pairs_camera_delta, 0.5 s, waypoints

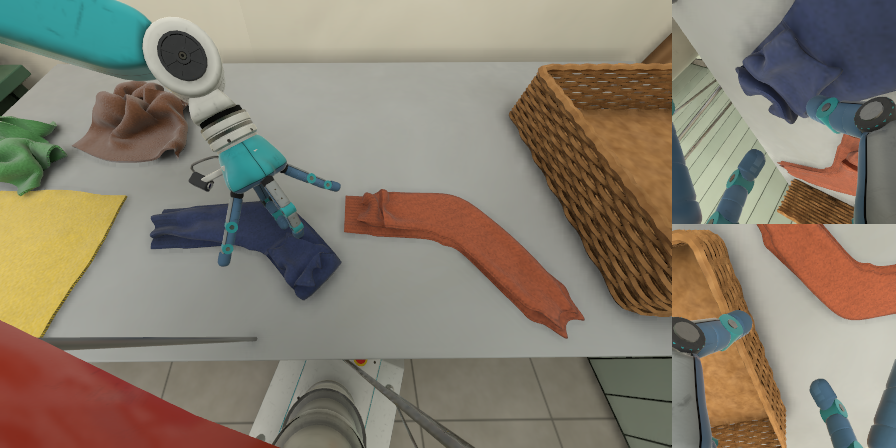R 335 -81 179, 1 50 87, -52 -74 43, 60, tips 0 -37 124, 96 0 109, 0 36 123, -92 0 112. L -68 3 349, 42 81 41, -50 -18 85, 44, tips 0 29 123, 96 0 109, 0 -29 123, -94 0 111. Base. Head 20 60. Camera 375, 0 -50 -87

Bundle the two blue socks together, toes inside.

R: position x=+0 y=+1 z=+0 grip=-1 thumb thumb_x=+0 thumb_y=-1 thumb_z=-1 index index_x=+0 index_y=+0 index_z=+0 middle middle_x=+0 middle_y=-1 middle_z=+0 ring ring_x=-4 ring_y=+0 ring_z=-4 | L: position x=+0 y=-11 z=-19 rotation rx=+5.0 ry=-3.6 rz=+2.0 grip=+6 thumb thumb_x=+0 thumb_y=+3 thumb_z=+0 index index_x=+0 index_y=+0 index_z=+0 middle middle_x=+0 middle_y=-3 middle_z=+0 ring ring_x=-3 ring_y=+0 ring_z=-3 | base forward=+0 left=+0 turn_left=+0.0 | head pan=+0.1 tilt=+0.0
